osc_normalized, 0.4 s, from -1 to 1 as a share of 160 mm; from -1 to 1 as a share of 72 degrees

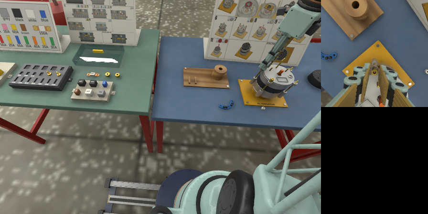R 612 -248 977, 0 0 -100, 66 -75 0, 20. Base. Camera 49 214 1443, 53 3 -85, 7 -100 0

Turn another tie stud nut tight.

[0.001, 0.004, 0.000, 0.000, 0.000, 0.491, 0.77, 0.000, 0.000, 0.000]
